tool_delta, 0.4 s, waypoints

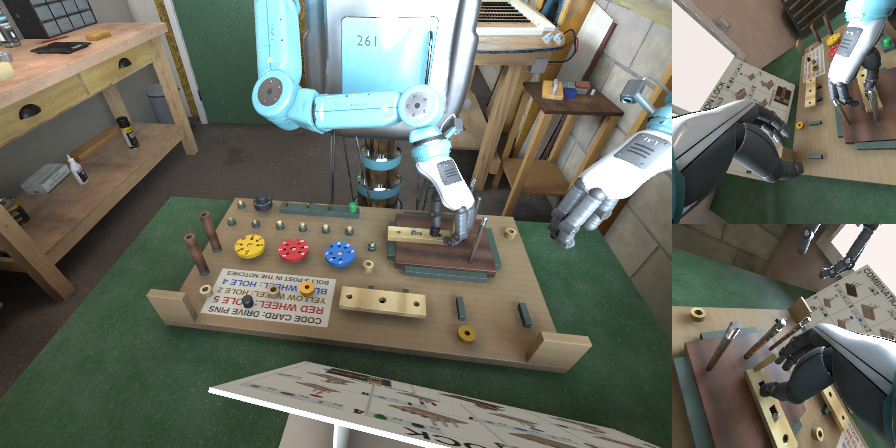R 190 427 458, 0 100 1, 38 1 -93, 28, tips 14 25 124, 24 68 125, 6 68 125. L 322 318 338, 0 100 0, 89 0 45, 42, tips 15 -18 125, 24 -75 126, 6 -75 125. Base. Camera 1306, -2 66 75, 100 3 0

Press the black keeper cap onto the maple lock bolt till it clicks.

R497499514499499501515t504492501i500508500m500508500 L499500501500500500501t500500500i500500500m500500500 B500500500
